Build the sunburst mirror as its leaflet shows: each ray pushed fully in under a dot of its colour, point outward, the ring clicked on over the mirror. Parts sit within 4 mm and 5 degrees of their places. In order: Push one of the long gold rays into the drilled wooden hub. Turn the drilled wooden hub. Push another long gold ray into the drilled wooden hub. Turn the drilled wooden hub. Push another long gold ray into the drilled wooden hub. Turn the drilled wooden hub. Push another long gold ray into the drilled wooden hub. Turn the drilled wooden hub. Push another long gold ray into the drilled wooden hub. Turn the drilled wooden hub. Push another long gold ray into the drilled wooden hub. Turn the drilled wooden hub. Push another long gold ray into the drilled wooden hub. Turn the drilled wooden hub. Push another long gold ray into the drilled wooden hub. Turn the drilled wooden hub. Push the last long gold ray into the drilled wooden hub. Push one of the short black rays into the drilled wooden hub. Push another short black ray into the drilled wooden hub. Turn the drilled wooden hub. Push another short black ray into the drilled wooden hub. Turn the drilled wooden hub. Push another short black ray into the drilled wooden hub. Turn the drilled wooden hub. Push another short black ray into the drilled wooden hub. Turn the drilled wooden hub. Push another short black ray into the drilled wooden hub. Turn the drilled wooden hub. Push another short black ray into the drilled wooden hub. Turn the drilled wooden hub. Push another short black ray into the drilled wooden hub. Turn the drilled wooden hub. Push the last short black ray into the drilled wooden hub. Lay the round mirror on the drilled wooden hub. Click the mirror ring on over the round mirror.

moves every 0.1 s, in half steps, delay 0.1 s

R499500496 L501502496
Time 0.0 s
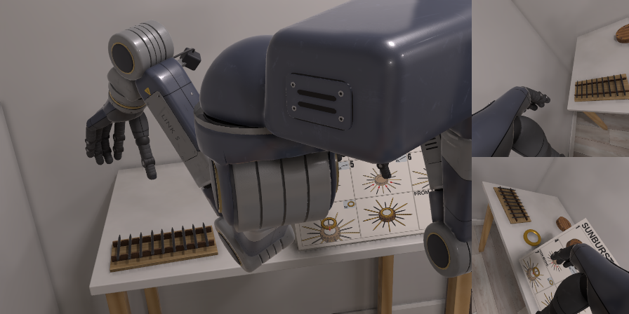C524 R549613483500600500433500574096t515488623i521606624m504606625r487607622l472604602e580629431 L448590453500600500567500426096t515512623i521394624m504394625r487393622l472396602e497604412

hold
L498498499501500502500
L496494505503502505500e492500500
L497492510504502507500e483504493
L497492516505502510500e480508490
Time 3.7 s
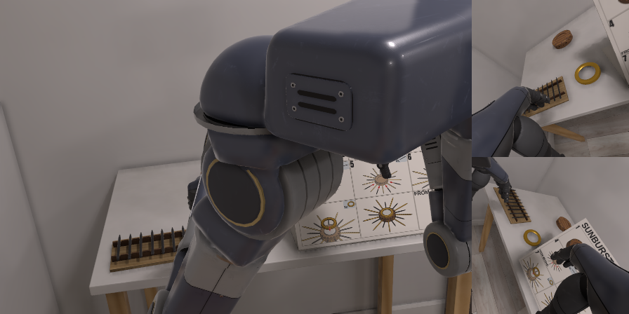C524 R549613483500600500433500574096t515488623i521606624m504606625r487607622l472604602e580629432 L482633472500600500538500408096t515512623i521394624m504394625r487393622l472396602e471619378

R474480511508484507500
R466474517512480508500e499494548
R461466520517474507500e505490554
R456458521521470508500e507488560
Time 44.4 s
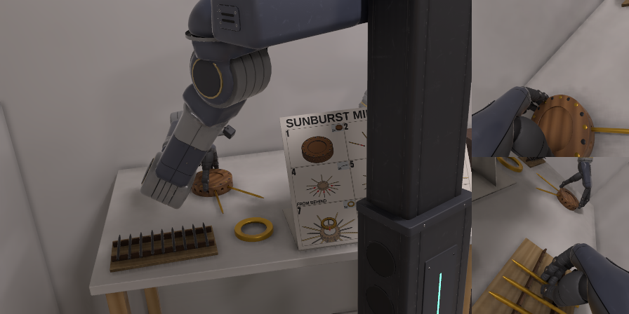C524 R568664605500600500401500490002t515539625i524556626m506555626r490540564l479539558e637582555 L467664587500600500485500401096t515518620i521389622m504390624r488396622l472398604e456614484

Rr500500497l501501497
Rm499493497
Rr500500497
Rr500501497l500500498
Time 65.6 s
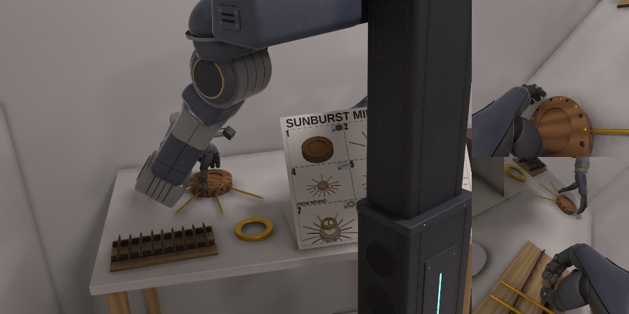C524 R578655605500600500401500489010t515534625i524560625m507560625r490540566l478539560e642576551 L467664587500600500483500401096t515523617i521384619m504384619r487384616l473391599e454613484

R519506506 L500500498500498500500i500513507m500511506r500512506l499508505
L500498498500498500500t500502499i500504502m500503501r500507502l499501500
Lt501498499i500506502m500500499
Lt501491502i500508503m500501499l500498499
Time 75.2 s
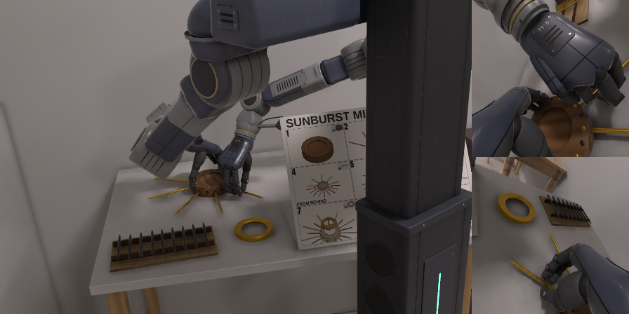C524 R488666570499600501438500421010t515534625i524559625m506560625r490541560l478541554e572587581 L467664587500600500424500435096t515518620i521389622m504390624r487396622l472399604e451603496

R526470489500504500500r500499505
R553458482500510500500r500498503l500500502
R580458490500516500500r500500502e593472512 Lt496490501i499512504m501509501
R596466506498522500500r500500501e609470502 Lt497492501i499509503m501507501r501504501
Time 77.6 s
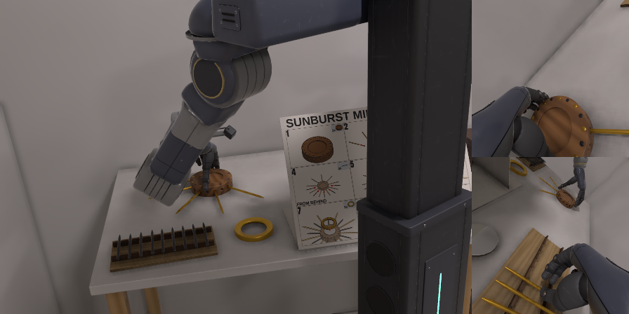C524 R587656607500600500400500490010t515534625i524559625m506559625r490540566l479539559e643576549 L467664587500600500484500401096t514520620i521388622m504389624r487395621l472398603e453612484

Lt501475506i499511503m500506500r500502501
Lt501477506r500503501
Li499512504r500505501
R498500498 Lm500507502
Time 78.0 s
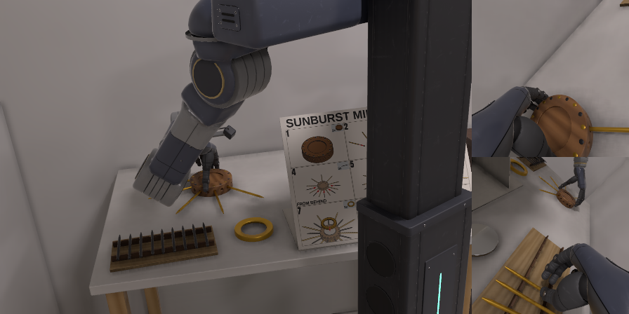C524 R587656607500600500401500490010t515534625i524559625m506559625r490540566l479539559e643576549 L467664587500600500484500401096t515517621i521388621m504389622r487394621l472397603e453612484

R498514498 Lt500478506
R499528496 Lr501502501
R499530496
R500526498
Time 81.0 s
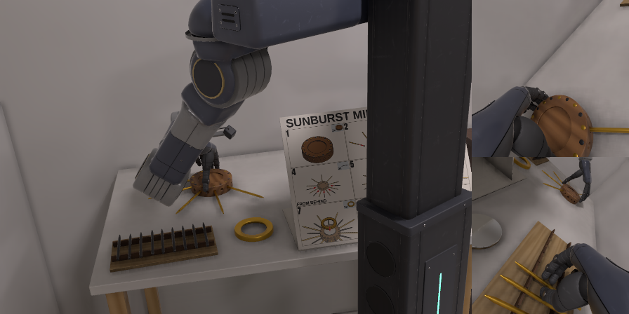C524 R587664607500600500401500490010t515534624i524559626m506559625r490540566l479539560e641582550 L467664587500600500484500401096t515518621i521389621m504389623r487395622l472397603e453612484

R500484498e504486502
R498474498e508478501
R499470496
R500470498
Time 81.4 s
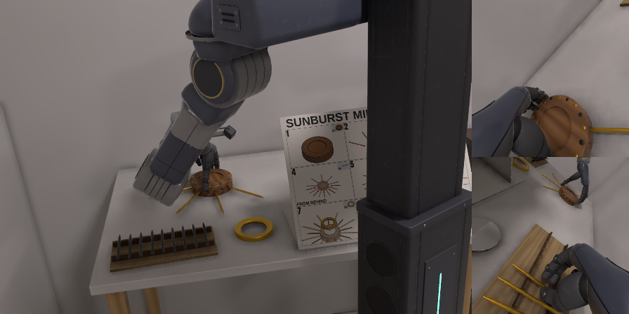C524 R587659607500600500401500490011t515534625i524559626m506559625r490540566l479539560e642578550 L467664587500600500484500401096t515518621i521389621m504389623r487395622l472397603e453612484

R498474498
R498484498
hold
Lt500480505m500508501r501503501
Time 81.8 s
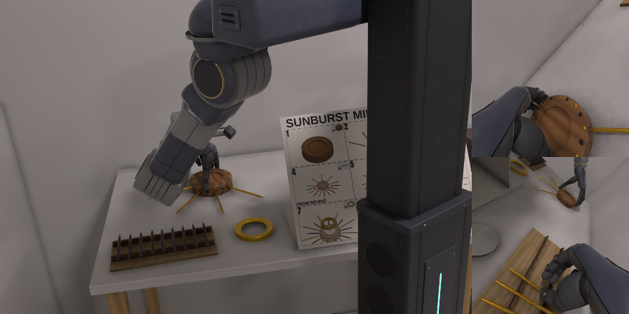C524 R587656607500600500401500490011t515534625i524559626m506559625r490540566l479539560e643577549 L467664587500600500484500401096t515518621i521389621m504389623r487395622l472397603e453612484

hold
R500500498
R500514504500506500500
R499528510500510500500
R499530508 Li499511504
R500524500
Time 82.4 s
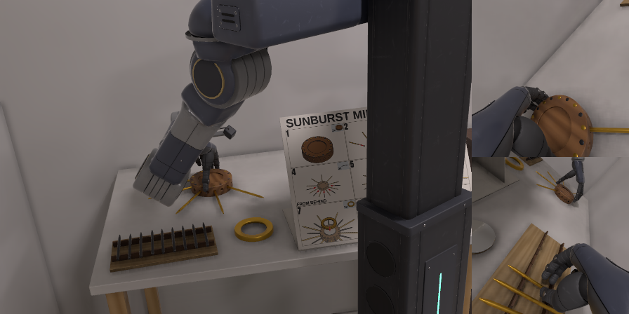C524 R586661609500600499400500494011t515534625i524559626m506559625r490540566l479539560e641580550 L467664587500600500484500401096t515518621i521389621m504389623r488395622l472397603e453612484

R500518498
R498512498
hold
hold
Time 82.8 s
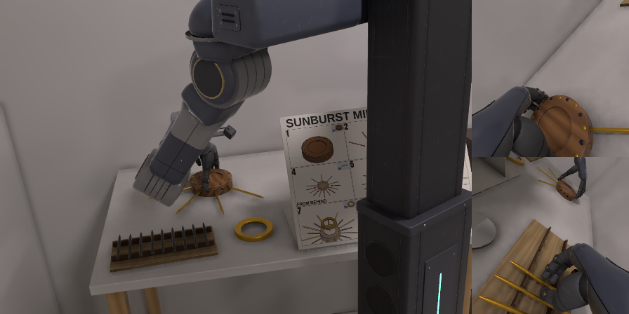C524 R586664609500600500400500494011t515534625i524559626m506559625r490540566l479539560e640582550 L467664587500600500484500401096t515518621i521389621m504389623r488395622l472397603e453612484

Rt500504500i500496500m500497500
Rt500506500i500495500m500495500
Ri500494500m500495500
Rt500505500i500494500m500495500
Rt500504499i499498499m500498499
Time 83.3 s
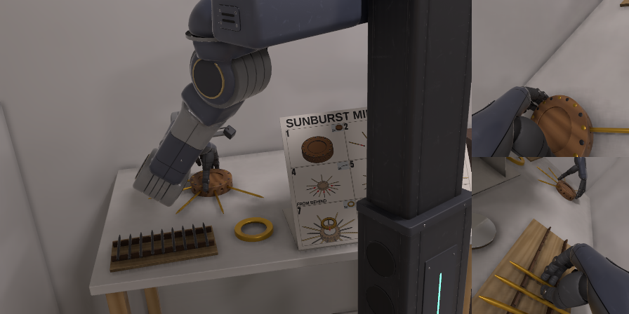C524 R586664609500600500400500494003t515537625i524555626m506556626r490540566l479539560e640582550 L467664587500600500484500401096t515518621i521389621m504389623r488395622l472397603e453612484

Rt501509497i499496498m500497498r500500498l500500498 Lt500481505r500502500
Rt501514495i498495497m499495497r500500497
Rt501514494m499495497l501500497
Rt501514495i498492497m499493497r500500497
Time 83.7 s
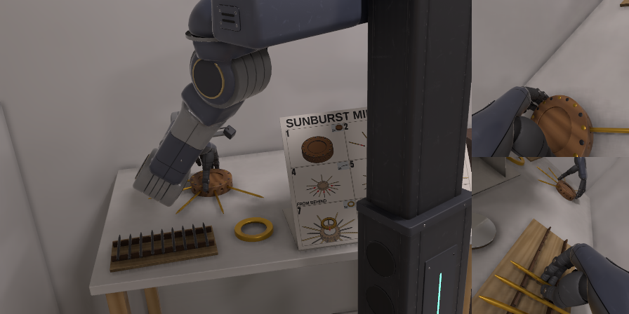C524 R586664609500600500400500494001t515539625i524555626m506555625r490540564l478539558e640582550 L467664587500600500484500401096t515518621i521389621m504389623r487395622l472397603e453612484

Rr500500497l501501497 Li499510503m501508502r501503501
hold
Rr500500497l500500498
Rr500500497l500500498
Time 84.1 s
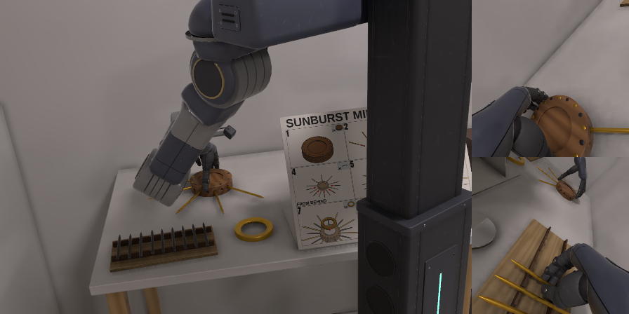C524 R586664609500600500400500494001t515539624i523554625m506555625r490540561l479540555e640582550 L467664587500600500484500401096t515518621i521389621m504389623r488395622l472397603e453612484

hold
R500492498r500501497l500501498e501490504 L500500498500504500500
R499482496 L500500498500510500500
R485466490500498500500 L500500496500516500500
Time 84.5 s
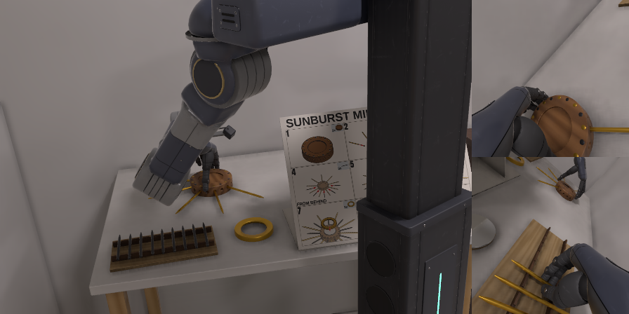C524 R586662608500600500400500494001t515539624i523554625m506555625r490541557l479541552e641580550 L467664587500600500480500402096t516518621i521389621m504390623r488395622l472397603e453612485

R468454482500496500500r499501499l500501499 L499500496502522500500e487486506
R445460471500488500500 L499500496502526500500
R425476458500478500500e491484523 L498500498500526500500t497481505i500510503m500507501
R413488455500476500500r500501499e482490534 L498500498500528498500
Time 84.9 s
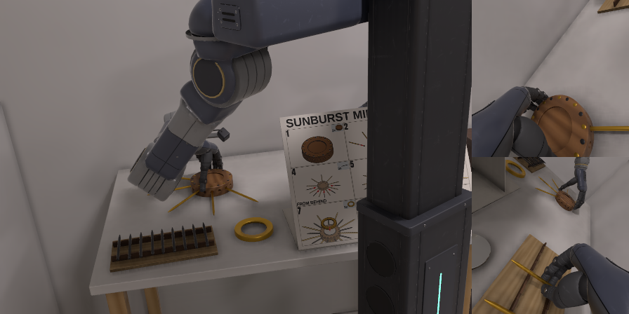C524 R575655603500600500401500485001t515539624i523554625m506555625r490542557l478542551e641576552 L467664587499600500464500407096t516518621i521389621m504390623r488395622l472397603e450609486

R411496455500476500500e475498537 L500500498500532498500
R411502453500474500500e469506538 L500500498500532500500
R411502453500474500500e463508542 L500500498502530500500
R411502453500476500500e456508545 L500500496500530500500
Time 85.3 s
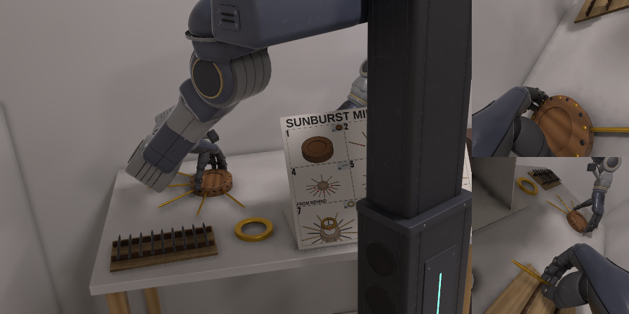C524 R553655592500600500407500464001t515539624i523554625m506555625r490542556l478542551e635576561 L467664587500600500441500419096t515519620i521390621m504390623r488395622l472397603e450606490

R411500453500476502500e452508546 L499500496500528500500
R411500453500476502500e444508547 L498500498500524498500
R411502453500476500500e438508547 L500500496500522498500
R411502453502476500500e430510546 L500500496500518500500
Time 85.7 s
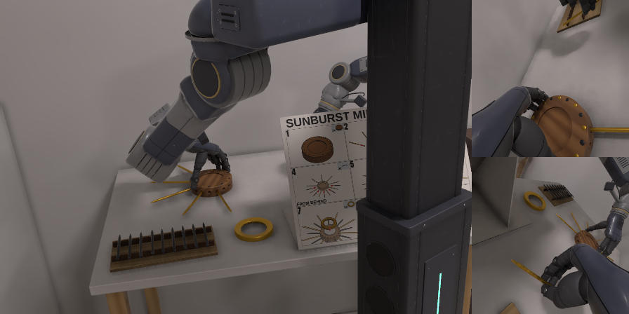C524 R536656583500600499414500450001t515539624i523554625m506555625r490542556l478542551e623577571 L467664587500600500429500430096t515519620i521390621m504390623r488395622l472397603e450603494

R411502453502474500500e424512543 L500500498500514500500
R411500453500474502500e419512538
R413502453500476502500e411512533
R413508453500476500500e408514527 L500500496502502500500
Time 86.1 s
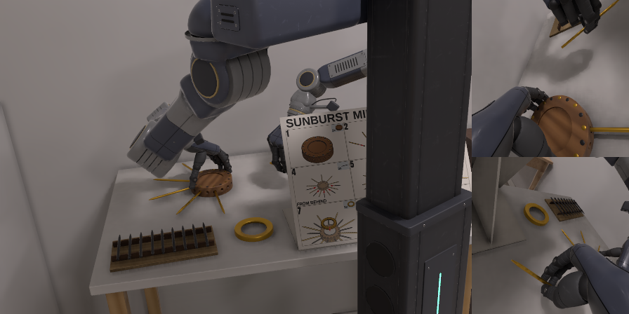C524 R517656574500600500425500434001t515539624i523554625m506555625r490542556l478542551e605580580 L467664587500600500425500434096t515519620i521390621m504390623r488395622l472397603e450602496

R415514455500476500500e403518520
R424520460500480502500e410518511
R437524468500484502500e423522500
R455522476
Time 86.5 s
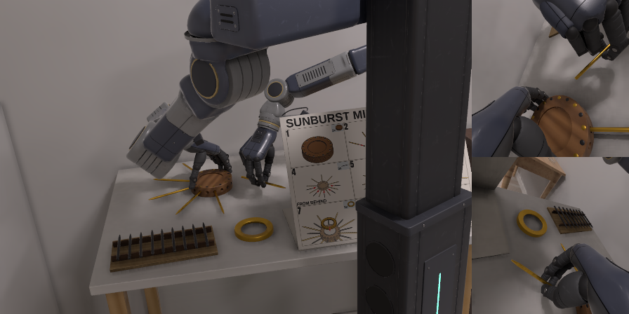C524 R500661565500600499436500423001t515539624i523554625m506555625r490542556l478542551e586583583 L467664587499600500424500435096t515519620i521390621m504390623r488395622l472397603e450602496

R470520482502496500500
R485510492
hold
R500500498
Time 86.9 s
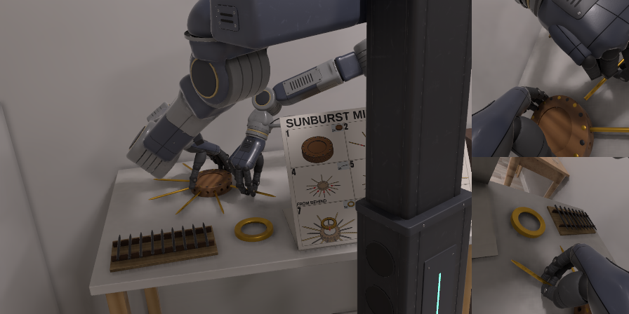C524 R496664563500600500438500422001t515539624i523554625m506555625r490542556l478542551e581585582 L467664587499600500424500435096t515519620i521390621m504390623r488395622l472397603e450602496

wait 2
R500498498
R500500500
R500504502
R498506504502500502500
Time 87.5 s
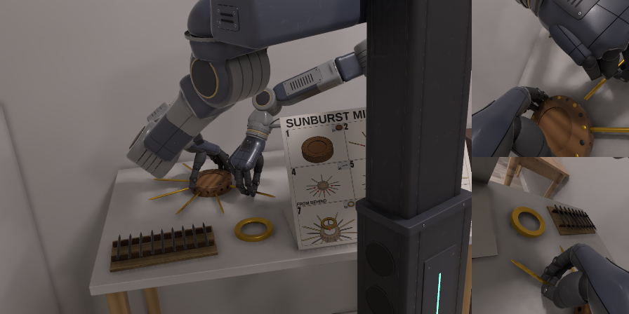C524 R496664564500600500438500422001t515539624i523554625m506555625r490542556l478542551e581586582 L467664587499600500424500435096t515519620i521390621m504390623r488395622l472397603e450602496

R498506504 Li501509503r500502500
R498506504502500502500
R496506501502498502500
R496504501502498502500
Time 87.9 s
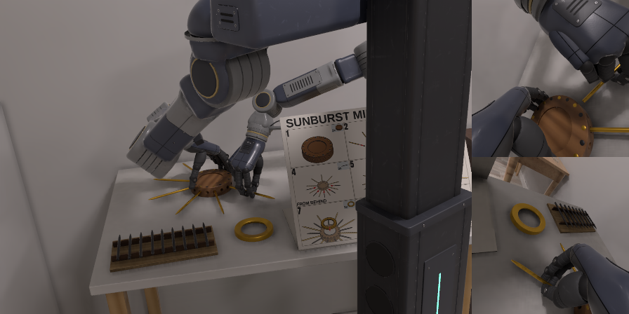C524 R495666565498600501438500421001t515539624i523554625m506555625r490542556l478542551e580587581 L467664587499600500424500435096t515519620i522390621m504390623r487395622l472397603e450602496

R494502503
R491500505
R491498505
R491498505
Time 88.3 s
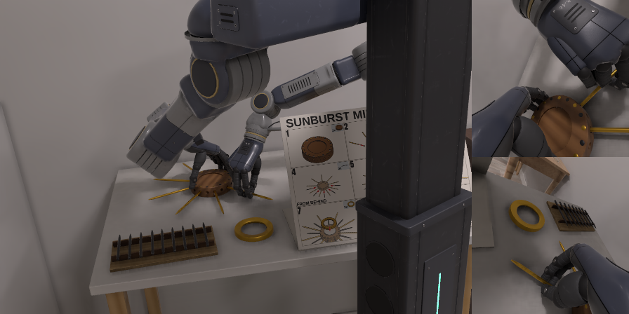C524 R493666566498600502438500421001t515539624i523554625m506555625r490542556l478542551e579588581 L467664587499600500424500435096t515519620i522389621m504390623r487395622l472397603e450602496

R491498505
R493498505
R493500505
R491500505
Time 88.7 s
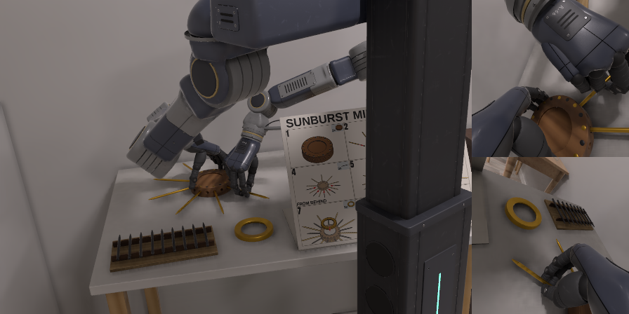C524 R491666568498600502438500421001t515539624i523554625m506555625r490542556l478542551e577588581 L467664587499600500424500435096t515519620i522389621m504390623r487395622l472397603e450602496

R491498505
R491498505
R491498505
R491500505
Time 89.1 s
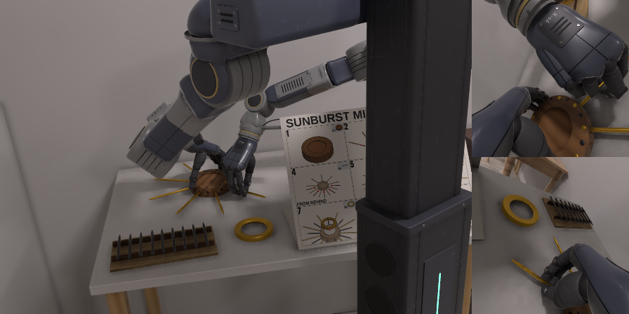C524 R489666569498600501438500421001t515539624i523554625m506555625r490542556l478542551e574588580 L467664587499600500424500435096t515519620i522389621m504390623r487395622l472397603e450602496

R493500505e484494502
R496498501e490494503
hold
hold
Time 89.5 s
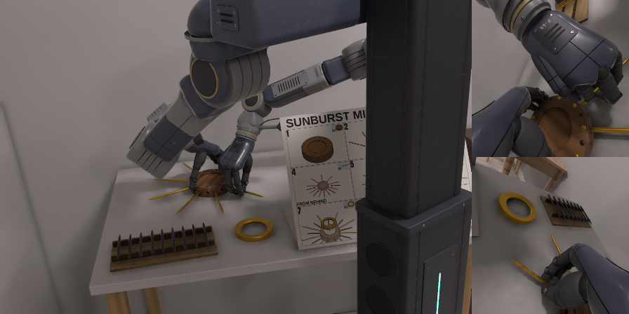C524 R488666570498600501438500421001t515539624i523554625m506555625r490542556l478542551e573587581 L467664587499600500424500435096t515519620i522390621m504390623r487395622l472397603e450602496

hold
Li499508503m500507502r500503501
L500500498500500498500
R500500500
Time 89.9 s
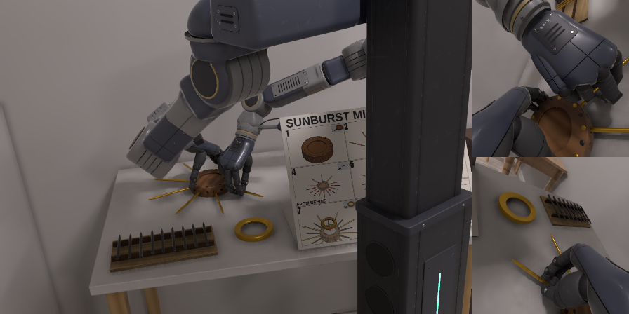C524 R488666570498600502438500421001t515539624i523554625m506555625r490542556l478542551e573587581 L467664587500600500424500435096t515519621i521389621m504390624r487395622l472397603e450602496

R502500502
hold
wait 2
Rt500507498i499496499m500496498
Rt500501500i500499500m500499500
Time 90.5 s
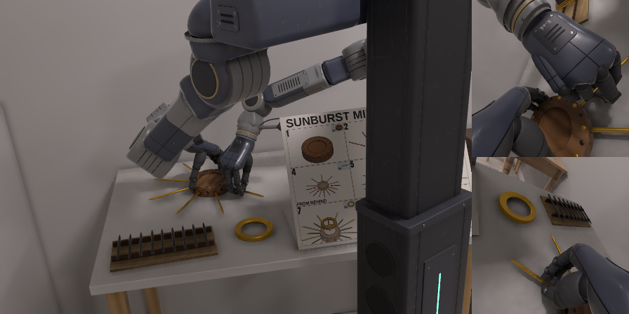C524 R488666570498600502438500421001t515539624i523555626m506555625r490542556l478542551e573587581 L467664587500600500424500435096t514519621i521389622m504390624r487395622l472397603e450602496

R500498498t500499500i500501500m500501500
Rt500498500i500503500m500503500
Rt500497500i500504500m500504500
Ri500503500m500503500 Lt500481505r501503501
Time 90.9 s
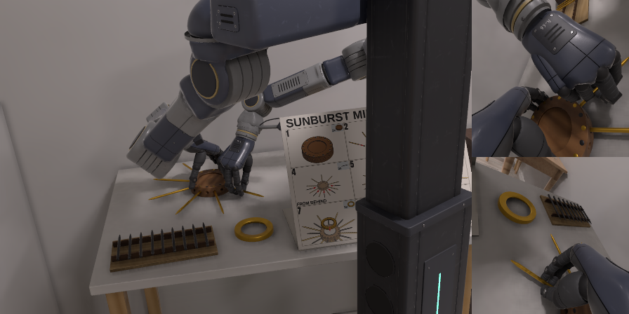C524 R488666570498600502438500421005t515537625i524557626m506557626r490542556l478542551e573587581 L467664587500600500424500435096t514519621i521389622m504390624r487395622l472397603e450602496

Rt500498500i500502500r500499502l500499501
Rr500497503l500498504
Rr500498506l500499503
Rr500499504l501499506
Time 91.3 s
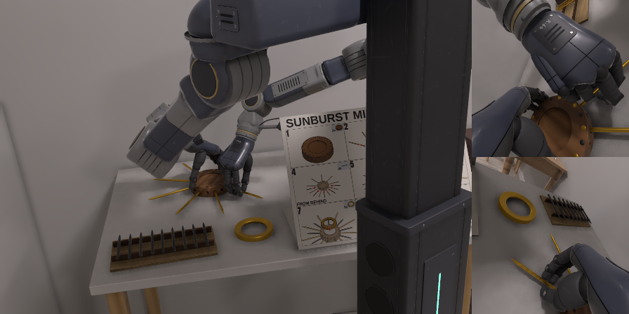C524 R488666570498600502438500421010t515535625i524559626m506559626r490540558l478540553e573587581 L467664587500600500424500435096t515518621i521389622m504390624r488395622l472397603e450602496

R500496498r500500503l501499504
R500490498r500500502l501499504
R513478494500502500500r500500502
R536462484500506500500r500500502
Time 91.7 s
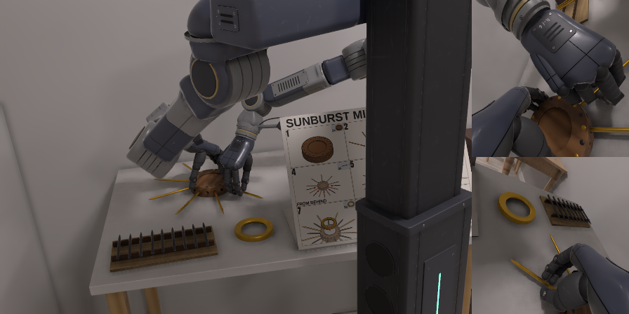C524 R489664570498600502438500422010t515535625i524559626m506559626r490540563l479539559e575586581 L467664587500600500424500435096t515518621i521389622m504390624r488395622l472397603e450602496

R561456483500512500500r500500502l500500501
R583460496500518500500r500500502e598470506
R597470512498520500500e605472497 Lt499490504i500505502m500504501r500501500
R599482527498522500500e605482483 Lt500499500i500501500m500501500r500501500
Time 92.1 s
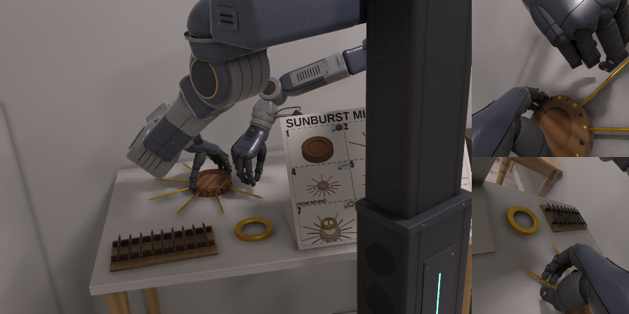C524 R506656570498600502429500430010t515535625i524559626m506559626r490540565l479539560e596580582 L467664587500600500424500435096t515519620i521389622m504390624r488395622l472397603e450602496

R596492534498522498500e600490472 L500496498500498500500t500501499i500499499m500499499r500499500l500499499
R598498540498522498500e591492467 L500490498500492500500t500502498i500497498m500497498r500497499l500497498
R597500542498522498500e586492460 L498486498500480500500t500503498i500496498m500496498r500495498l500495497
R596498540500522498500e578494455 L499490496500466500500t500506496i500493495m500493495r500491495l500491494
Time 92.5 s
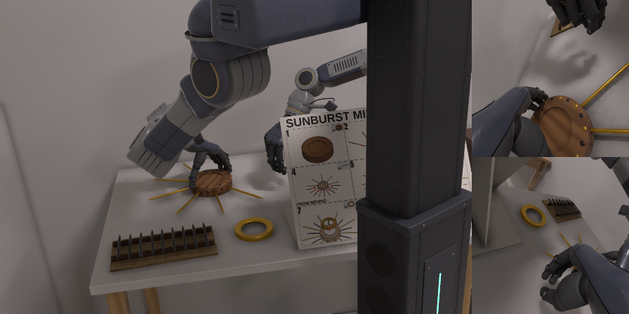C524 R527655578499600501418499443010t515535625i524559626m506559626r490540566l479539560e617578575 L467662587500600500429500429096t515521619i521386620m504387622r487393621l472394601e449603494

R596498540500522498500e570492454 L500496496500456500500t500507495i500493495m500492494r500487492l500491494
R596498540498522498500e564490454 L500500498500452500500t499505496
R597498542498522500500e556490453 L498498498502450500500t500501498l500495496
R595500542500522500500 L500498498502450500500l500496496
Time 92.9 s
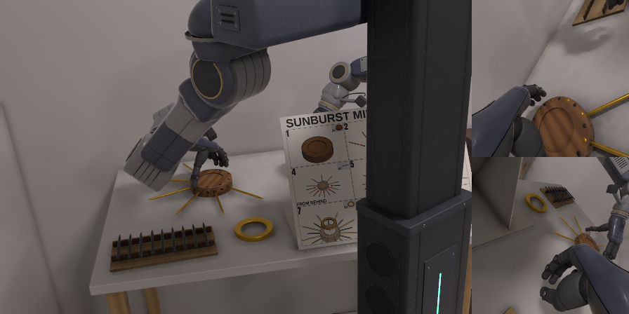C524 R546654586499600501410499456010t515535625i524559626m506559626r490540566l479539560e632576564 L467662587500600499454500411096t515528614i521380615m504380617r487381614l472387596e449608487

R595500542500522498500 L502500498500458500500r500499499l500496496
R595498542500522498500e533494460 L500506498500468500500i500501500
R596498542498522498500e529492463 L500510498500480500500t500501500
R595498542498522500500e522496468 L500508498500490500500
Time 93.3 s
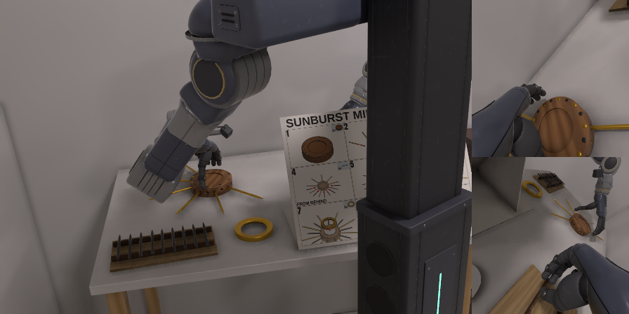C524 R567654596499600501404500472010t515535625i524559626m506559626r490540566l479539560e641575553 L467663587500600500481500402096t514526614i521380615m504379616r487379613l473386595e451611484

R592498540500522500500e517500474 L498504498t500495503i500507505m500508505r500507505l499507506
R586500537500520498500e513500479 L498500498500498500500t500488507i500510507m500512508r500512508l499511508
R573504531500516498500e505502489 Lt500488507i500510507m500512508r500512507l500511508
R556508523e500502498 L500498496500498500500i500511506m500512505r500512505l500507504
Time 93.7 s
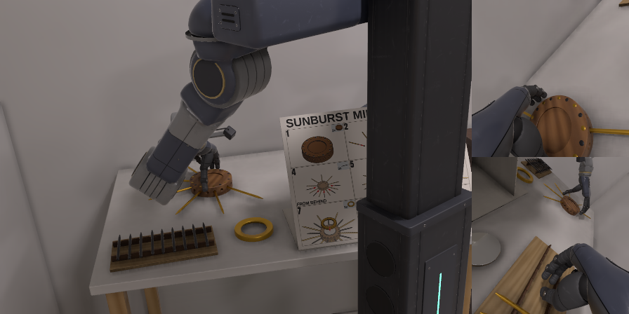C524 R589655606500600500401500489010t515535625i524559626m506559626r490540566l479539560e644575548 L467664587500600500485500401096t515520619i521388621m504389623r487389619l472397603e452611484

R535508512500504500500 Lt501501500i500502501m500501500r500505502l500499500
R514504504 Lt501498499i500504501m500501499
L499502496t501490502i499506501m500502499
Lt501487503i499507502m500504500
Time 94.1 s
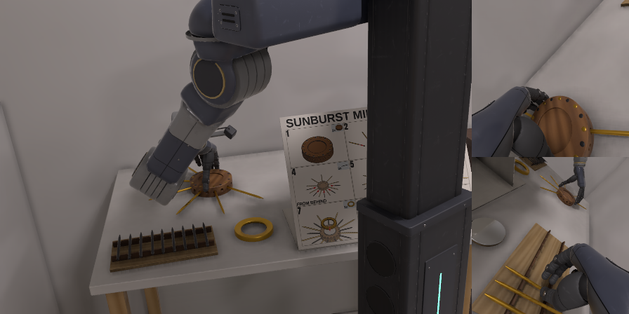C524 R594656608499600500400499490010t515535625i524559626m506559626r490540566l479539560e644576548 L467664587500600500485500401096t515519619i521389621m504390623r487394621l472396603e452611484

R498498498 Lt500488504i499509503m500507502
Lt499487504i500512505m500509503r500503500l500502501
Lt498489503i500513505r500504501
R498506498 Lt498488503
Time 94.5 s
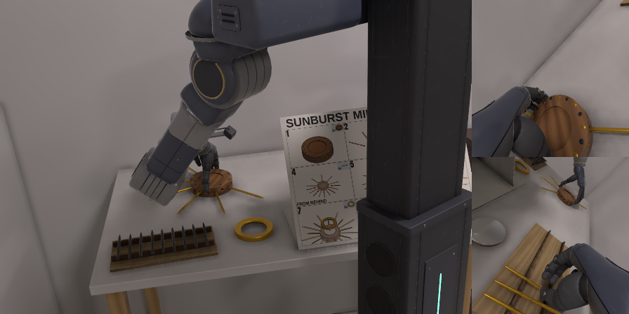C524 R593656608499600500400499490010t515535625i524559626m506559626r490540566l479539560e644576548 L467664587500600500485500401096t516518620i521389622m504390624r487395621l472398603e452611484

R499522496
R497530496
R498528498500500498500
R500522498
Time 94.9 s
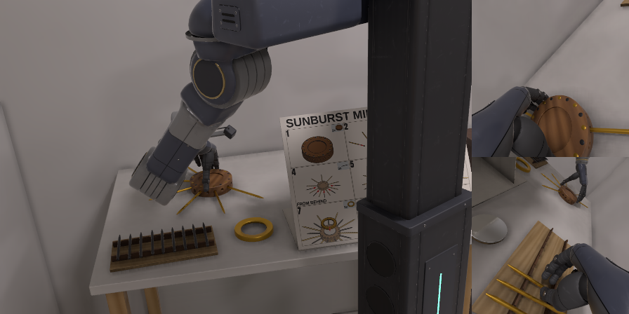C524 R593661608500600500400500490010t515535625i524559626m506559626r490540566l479539560e642580548 L467664587500600499485500401096t515517621i521389622m504389624r487395622l472398603e452611484

R500514498
R500508498
R498502498 Lt497488502r501503501
hold
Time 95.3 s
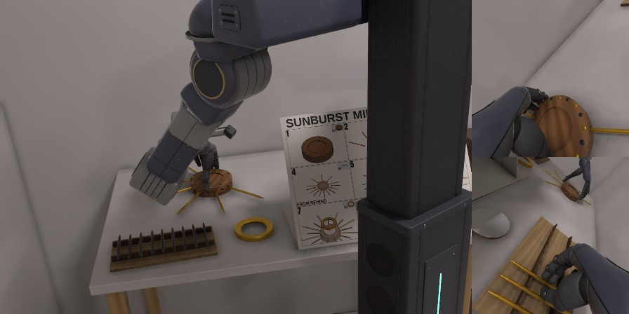C524 R593664608500600500400500490010t515535625i524559626m506559626r490540566l479539560e642581549 L467664587500600499485499401096t515517621i521389622m504389624r487395622l472398603e452611484

Rt500504500i500495500m500496500
Rt500506500i500494500m500494500
Ri500493500
Rt500502499m500494499
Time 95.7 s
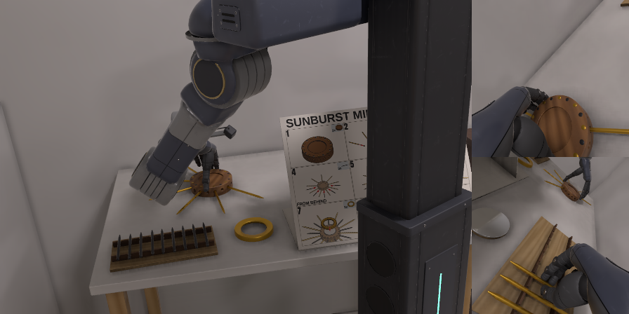C524 R593664608500600500400500490003t515537625i524555627m506555626r490540566l479539560e642581549 L467664587500600500485500401096t515517621i521389622m504389624r487395622l472398603e452611484

Rt501506498i499496498m500497498
Rt501511496i499494497m500496497r500501498l500500498
Rt502516495i498493497m500495497r500500497l501500497
Lt496489502i500512504
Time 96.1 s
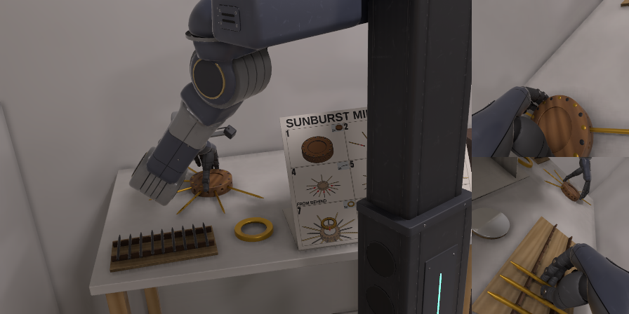C524 R593664608500600500400500490001t515538625i524554626m506555625r490540563l479539557e642581549 L467664587500600500485500401096t515517620i521389622m504389624r487395622l472398603e452611484

Rr500500497l501501497
Rm499494497r500500497
Rt501513495l501500498
Rr500500497l500500498
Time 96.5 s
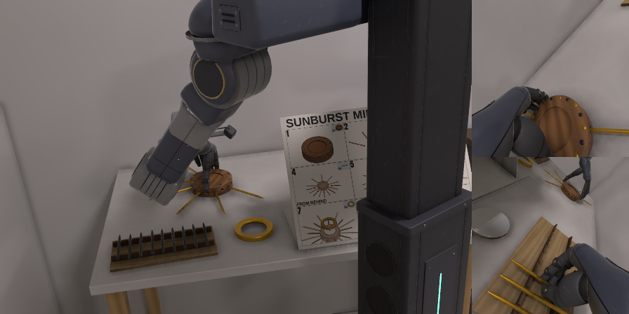C524 R593664608500600500400500490000t515539624i524554626m506555625r490540560l479540555e642581549 L467664587500600500485500401096t515517620i521389622m504389624r487395622l472398603e452611484

hold
Rr500501497l500500498
R498498498
Ri499493497l500501498
hold
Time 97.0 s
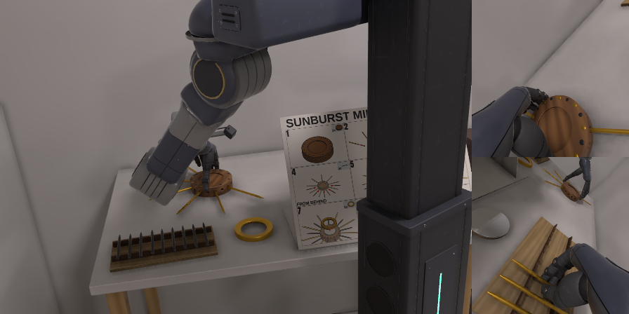C524 R593664608500600500400500490000t515539624i524554626m506555625r490541557l479540552e642581549 L467664587500600500485500401096t515517620i521389622m504389624r487395622l472398603e452611484

Rr499501499
hold
Rt501507498i499496499m500497499r500501500
Rt500501500i500499500m500499500r501499500
